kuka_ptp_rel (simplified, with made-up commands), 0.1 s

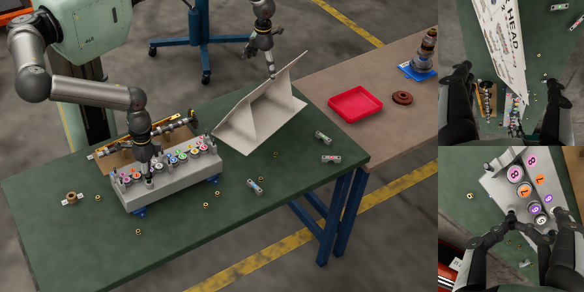R joints 102 30 -118 99 -66 7 23, 543 -157 161, 0 1 -100, -70 72 1, 6, tips 0 -11 144, 23 78 145, 0 13 146, -23 78 145. L joints 134 45 -140 92 -73 28 -66, 564 392 322, 1 0 -100, 97 -24 1, 126, tips 0 76 145, 23 -74 147, 0 -74 147, -23 -74 147. Torso joints 854. Base. Camera 1505 -796 1438, -49 50 -72, 72 70 0

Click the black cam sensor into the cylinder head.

R: PTP_REL {A1 -0.49, A2 0.83, A3 0.10, A4 -0.58, A5 0.65, A6 1.08, A7 -1.21}
R: GRIP(0.0)
